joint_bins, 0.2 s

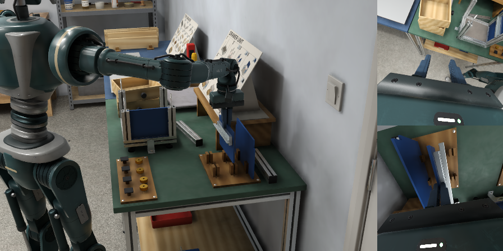R joints 73 82 -84 87 88 -78 137, 406 -533 997, 1 -1 -100, -74 68 -1, 4. L joints 81 108 -76 135 106 -53 -15, 354 323 1151, 50 -41 -77, -64 -77 0, 46. Torso joints 505. Base. Camera -870 -1246 1641, 75 52 -41, 56 -83 -2

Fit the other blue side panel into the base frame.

134 130 136 159 126 112 133 1 128 128 128 128 128 128 128 106 128 128 128 128
